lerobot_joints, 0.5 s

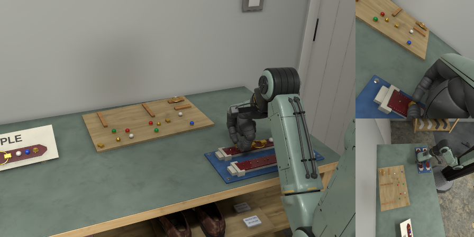R joints 30 5 131 4 -99 -4, 492 -200 880, 0 0 -100, 91 -41 0, 0, tips 22 41 129, 24 67 131, 8 52 83, -13 49 74. Torso joints 577. Base. Camera -10 431 1393, 68 -56 -48, -64 -77 -1
{"j1.pos": 29.9, "j2.pos": 5.0, "j3.pos": 131.2, "j4.pos": 3.6, "j5.pos": -99.4, "j6.pos": -4.2, "grip.pos": 0, "thumb_x.pos": 22.3, "thumb_y.pos": 41.2, "thumb_z.pos": 129.0, "index_x.pos": 24.5, "index_y.pos": 67.0, "index_z.pos": 131.3, "middle_x.pos": 8.2, "middle_y.pos": 52.4, "middle_z.pos": 83.1, "ring_x.pos": -13.4, "ring_y.pos": 49.3, "ring_z.pos": 73.8, "t1.pos": 576.8, "forward.pos": 0.0, "left.pos": 0.0, "turn_left.pos": 0.0}

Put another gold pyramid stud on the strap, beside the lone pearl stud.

{"j1.pos": 29.8, "j2.pos": 4.2, "j3.pos": 130.5, "j4.pos": 3.5, "j5.pos": -97.8, "j6.pos": -4.2, "grip.pos": 0, "thumb_x.pos": 22.1, "thumb_y.pos": 44.9, "thumb_z.pos": 127.2, "index_x.pos": 24.6, "index_y.pos": 64.1, "index_z.pos": 129.9, "middle_x.pos": 8.2, "middle_y.pos": 52.4, "middle_z.pos": 83.4, "ring_x.pos": -13.3, "ring_y.pos": 49.4, "ring_z.pos": 73.7, "t1.pos": 576.8, "forward.pos": 0.1, "left.pos": 0.0, "turn_left.pos": 0.0}
